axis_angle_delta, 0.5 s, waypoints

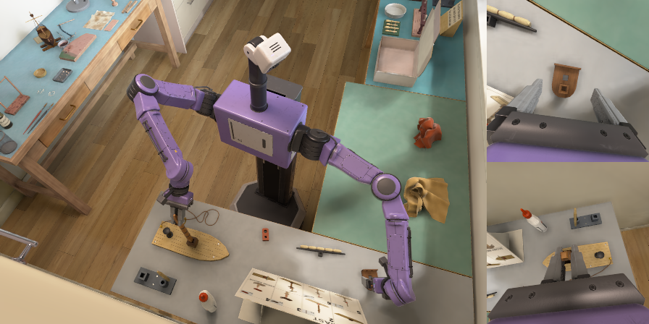R 550 -81 300, 57 11 -82, 19 -98 0, 16. L 339 657 67, -30 -17 -94, -48 88 0, 94. Base. Camera 768 409 1380, -43 -31 -85, -49 87 -7

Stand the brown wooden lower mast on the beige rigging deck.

right position: -0.1 0.1 -1.1; rotation: 0.53 0.70 0.49 0.1; gripper: 0.0
left position: 0.0 0.0 0.0
base: 0.0 0.0 0.0
